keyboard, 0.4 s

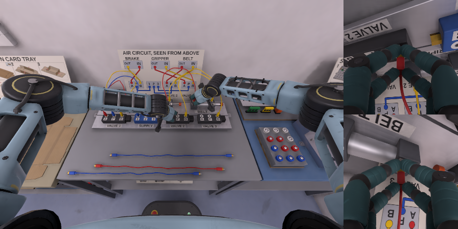R 136 546 509, -18 88 45, -91 3 -42, 0, tips 19 -6 131, 19 6 131, -19 9 131, -19 -9 131. L -17 556 411, 15 88 45, -94 -1 35, 0, tips 19 6 131, 19 -6 131, -19 -9 131, -19 9 131. Base. Head 0 53. Camera 625, 0 80 60, 100 0 0

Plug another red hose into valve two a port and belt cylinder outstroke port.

R> r14 thumb 0 -4 0 index 0 5 1 middle 0 6 1 ring 0 -5 1 L> a1 r8 s2 thumb 0 4 1 index 0 -5 1 middle 0 -4 1 ring 0 5 1
